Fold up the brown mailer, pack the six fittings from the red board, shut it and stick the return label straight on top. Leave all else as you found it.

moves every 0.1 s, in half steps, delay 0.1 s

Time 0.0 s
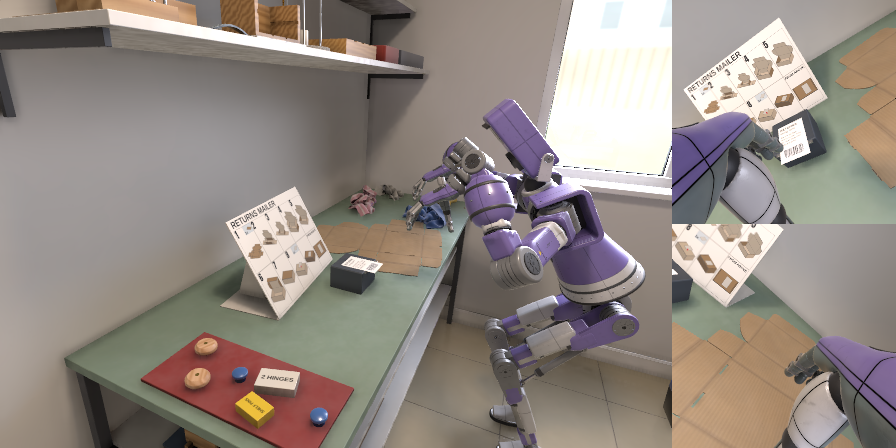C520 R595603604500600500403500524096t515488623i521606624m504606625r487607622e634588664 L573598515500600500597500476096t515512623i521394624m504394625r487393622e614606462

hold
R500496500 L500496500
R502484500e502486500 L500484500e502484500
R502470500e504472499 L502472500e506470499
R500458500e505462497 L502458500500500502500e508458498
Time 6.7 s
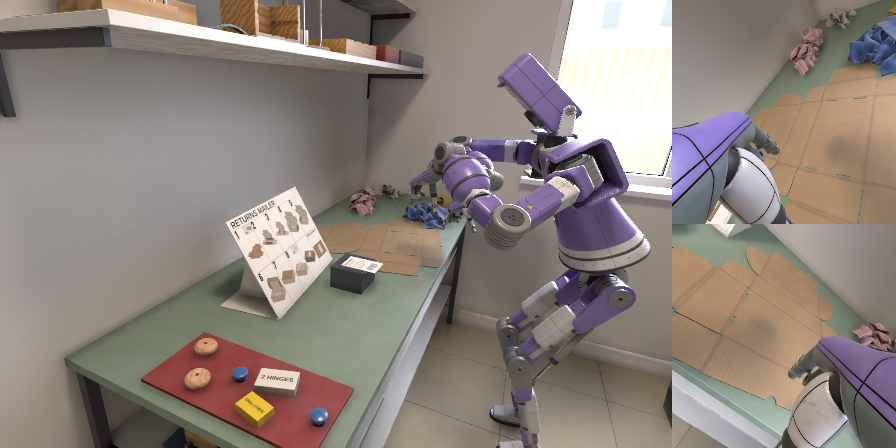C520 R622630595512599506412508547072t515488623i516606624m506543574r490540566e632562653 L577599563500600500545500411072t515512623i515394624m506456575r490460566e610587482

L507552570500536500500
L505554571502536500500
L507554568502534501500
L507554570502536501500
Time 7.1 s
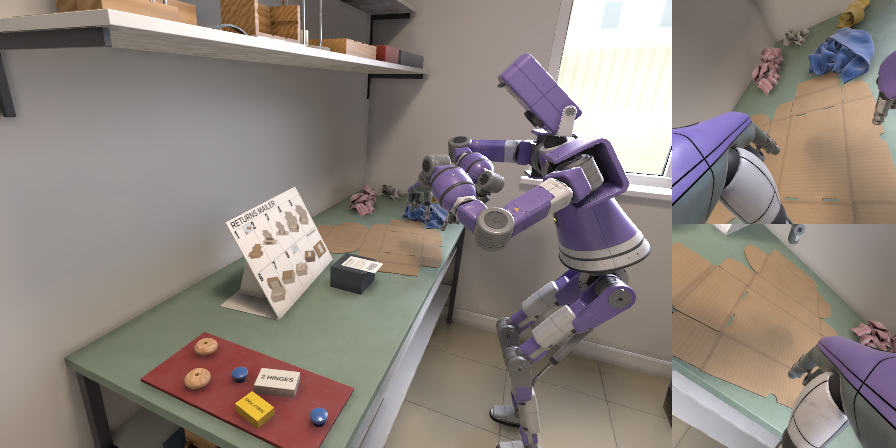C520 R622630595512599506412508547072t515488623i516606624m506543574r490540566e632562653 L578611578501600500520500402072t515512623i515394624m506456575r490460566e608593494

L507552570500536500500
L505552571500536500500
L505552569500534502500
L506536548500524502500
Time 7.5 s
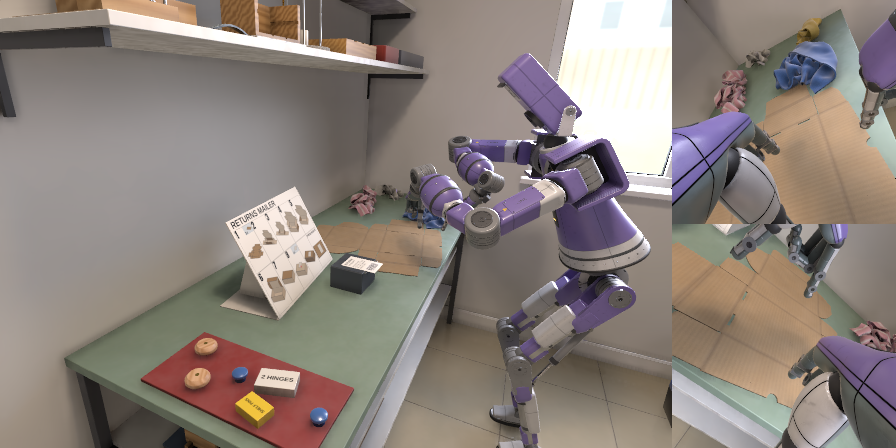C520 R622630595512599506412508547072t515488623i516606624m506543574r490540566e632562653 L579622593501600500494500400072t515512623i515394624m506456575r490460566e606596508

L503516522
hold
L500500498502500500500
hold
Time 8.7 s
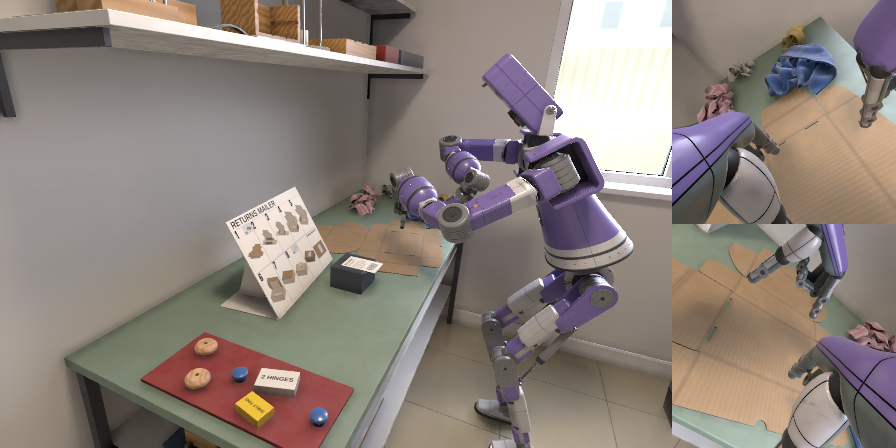C520 R607631603513599505415508553072t515488623i516606624m506543574r490540566e622562660 L565626608501600501480501402072t515512623i515394624m506456575r490460566e587596520

hold
hold
hold
hold
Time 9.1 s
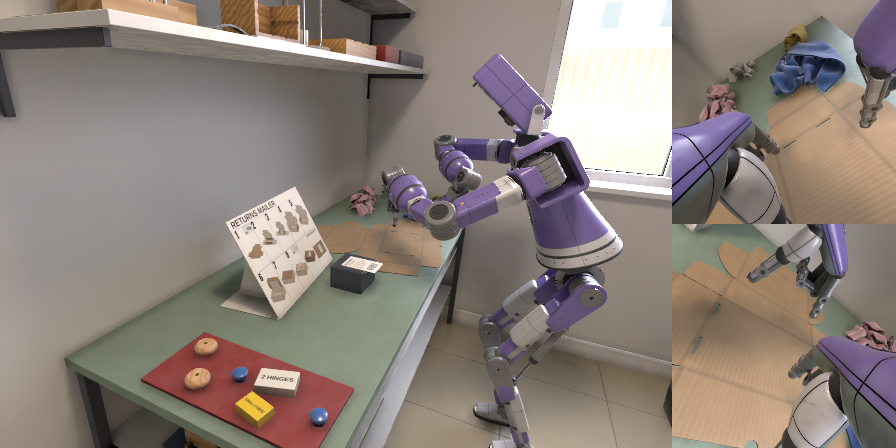C520 R606630604512599505416508553072t515488623i516606624m506543574r490540566e620562661 L564625610500600501478501402072t515512623i515394624m506456575r490460566e584596522

hold
hold
hold
L500536500
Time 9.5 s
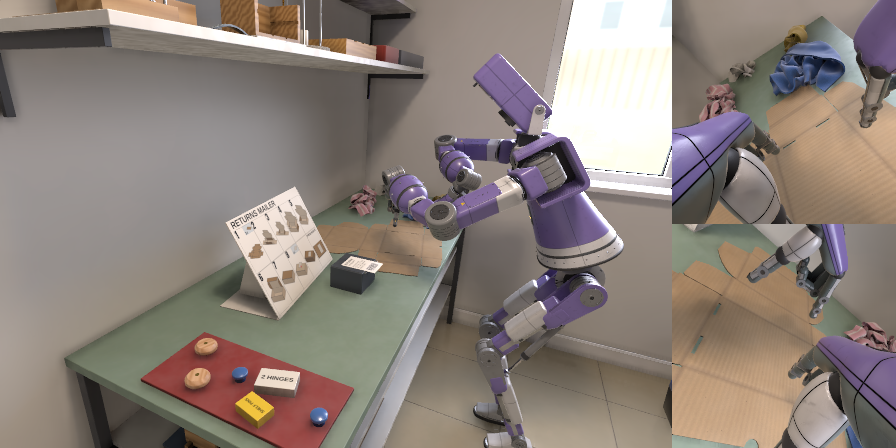C520 R606630604512599505416508553072t515488623i516606624m506543574r490540566e620562661 L564626610500600501479501402072t515512623i515394624m506456575r490460566e584596522

L497572499
L497588499498500501500
L500580500
L502568499
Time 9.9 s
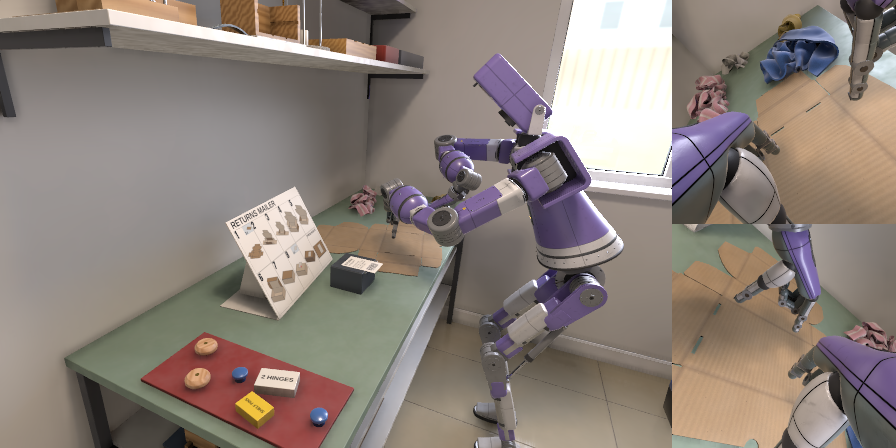C520 R606630604512599505416508553072t515488623i516606624m506543574r490540566e620562661 L563640610500600500478500402072t515512623i515394624m506456575r490460566e587601522

L500554500
L500546500
L500534500
L500518500
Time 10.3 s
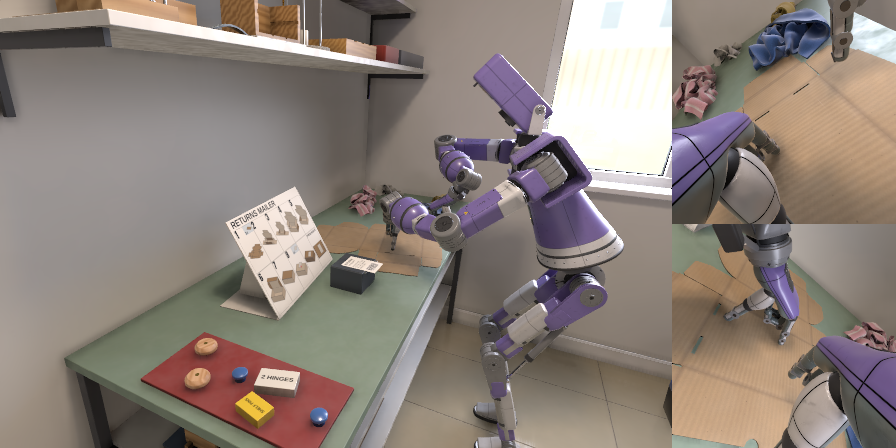C520 R606630604512599505416508553072t515488623i516606624m506543574r490540566e620562661 L563651610500600500478500402073t515513623i515395624m506456575r490460566e590606522

hold
hold
R500522500497498505500t500503501i500498501 L494512483t500498501
R504544499497496509500t500508501i500492501 L490512470
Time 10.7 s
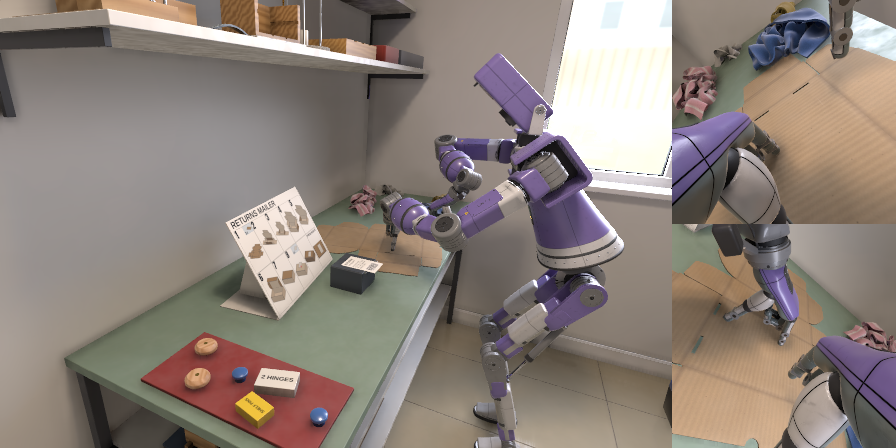C520 R606632604511599504415507553071t515488623i516605624m506543574r490540566e620563661 L563651609500600500478500402073t515512623i515393623m506456575r490460566e590606522

R504554499496496512500t500511501i500488501 L487512460t500499500
R503552497495496516500t500512500i500489500 L488514458
R504550499492494520500t500510497i500493498e513536506 L488514456
R504548501490492520500t500510491i500492490e516530510 L489514459t500502499i500503501
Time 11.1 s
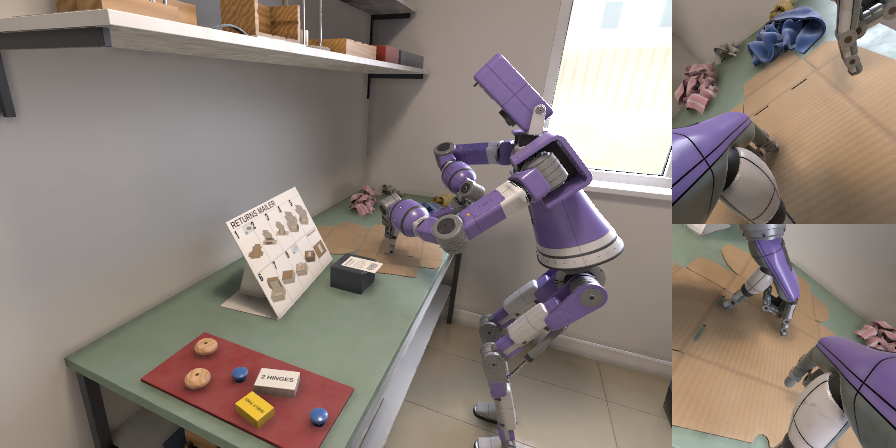C520 R607643604500600500413500550049t515503624i516591625m506543574r490540566e622572662 L561651602499600500478500402071t515510623i515392623m506456575r490460566e590606516

R501542502487490519500t500513483i500488483 L491516473
R499536503488490514500t501512493i500492496e531530524 L496520487t501502499i500504501
R499522503492494509500t500513498i501488497m500500497r500500498 L498524494i500505502
Rt500501496i501499495m500501500r499500500 L499526496t501502499i500506502
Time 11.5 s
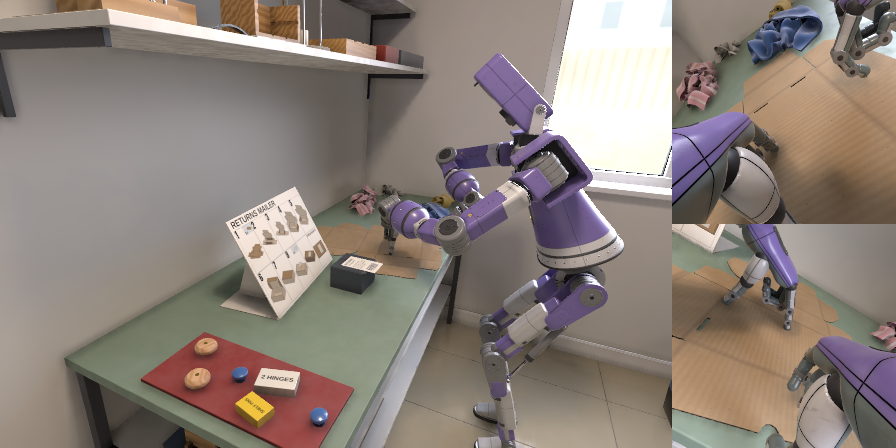C520 R607650604489599492411494545028t516518613i516578616m506543574r490540565e627577666 L560651600499600500478500402073t515512622i515392623m506456575r490460566e590606515

Rt500504497i501494496m500500499r500500499 L500528494
Rt500512495i501489496m500500498r500501498
Rt499496498i499503497m500500501r500500501 Lt500501500i499505502
Rt500499498i500501495m500500501r500500501 Lt500503499
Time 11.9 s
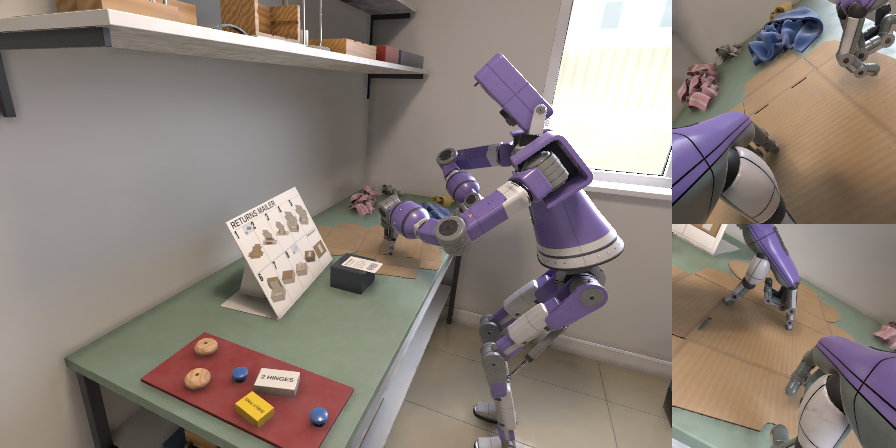C520 R607651604489599492411493544015t516526609i517568610m506544572r490541564e627577666 L560651600499600501478501402074t515513622i515393623m506456575r490460566e591606515

Rt500490498i499510498m500500502r500499502 Li499506502
Rr500500501 Li500505502
hold
Rt500498500
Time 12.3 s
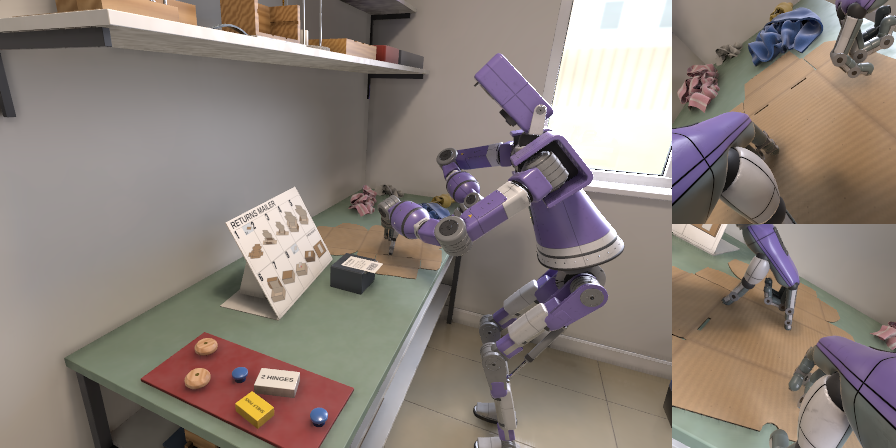C520 R607651604489599492411493544030t516516607i516578608m506544574r490540566e627577666 L560652601499600501478501402074t515515621i515395624m506456575r490460566e591606515

hold
R496502499
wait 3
L497520484
L494514477i501504501
L493514471
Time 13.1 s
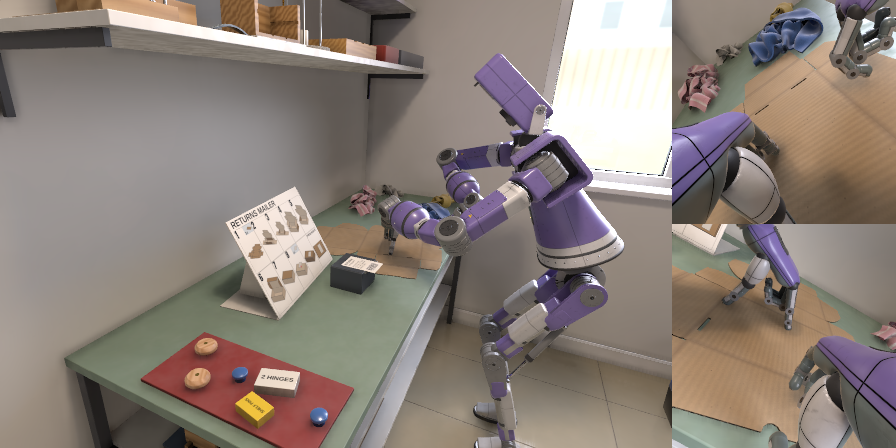C520 R606651604489599492411494544030t516515607i516578608m506544574r490540566e627577666 L560651600499600501478501402075t514515621i515393623m506456575r490460566e591606514

L492512469
L492512469t501500500
L491514471
L494520481
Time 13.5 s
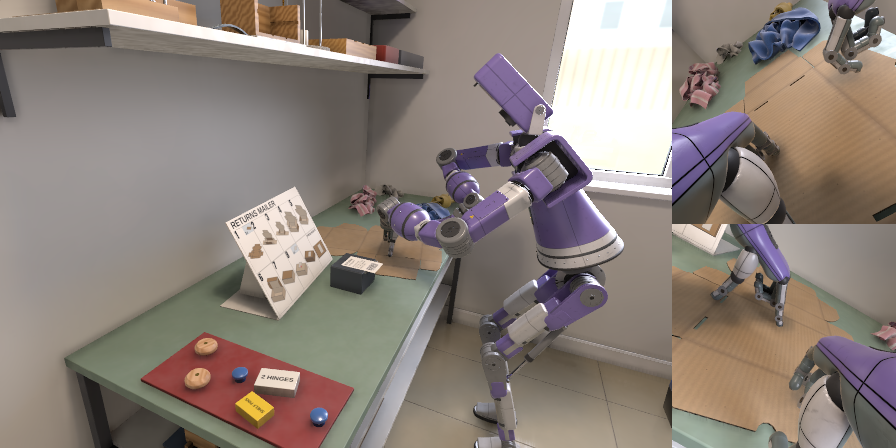C520 R606651604489599492411494544030t516515607i516578608m506544574r490540566e627577666 L559651595500600501478501402076t515516620i515395624m506456575r490460566e591606510

L496528487t501499501
L499528490t500499500
Lt500499500
Lt500498500
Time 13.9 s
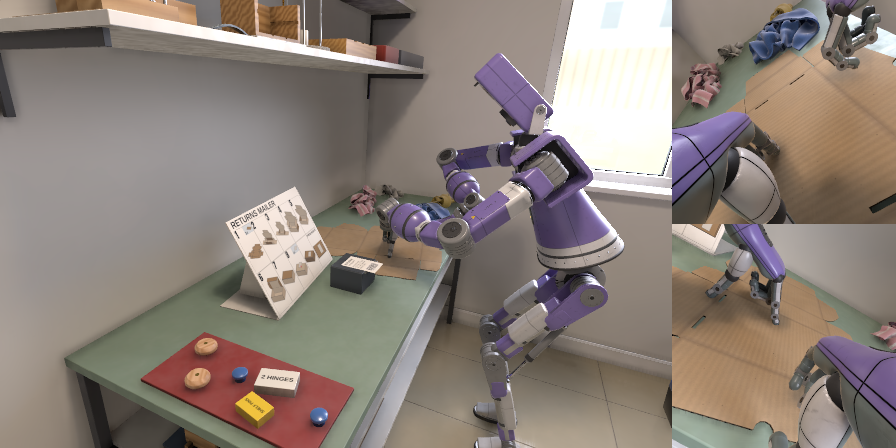C520 R606651604489599492411493544030t516515607i516578608m506544574r490540566e627577666 L558652594500600502478502402077t515518620i515395624m506456575r490460566e591606510

Lt500499501
hold
Lt500500501
R497500503 L499524490
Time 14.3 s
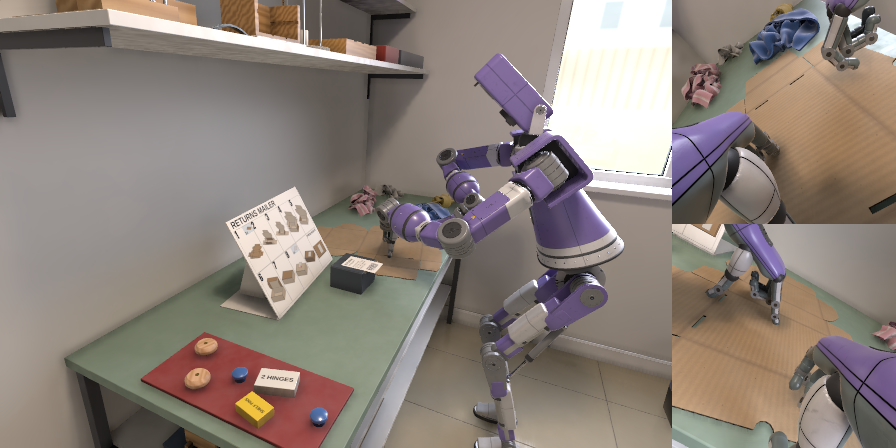C520 R606651604489599492411493544030t516515607i516578608m506544574r490540566e627577666 L558652594500600502478502402077t515518620i515395624m506456575r490460566e591606510

R502500512499502498500e518506517 L499504490i500504501
R505500522e534512527 L499484496
R506500517502502499500e525512519 L507478523t500499500
L517486551498502501500t500496502i500498499
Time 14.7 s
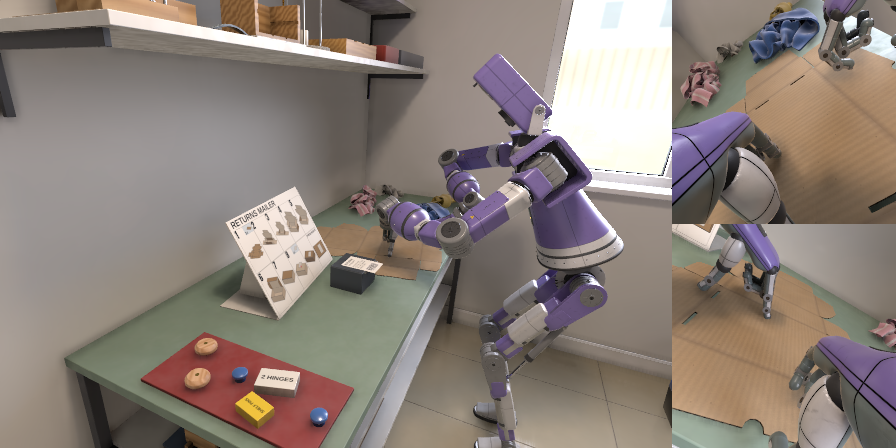C520 R607651607490599492411494545030t516515607i516578608m506544574r490540566e631579669 L558650594500600500479500402074t515517620i515401626m506456575r490460566e591605510

L516504549i500493498
L508520531t501496502i500492498
L504532513t500498501
L501532504
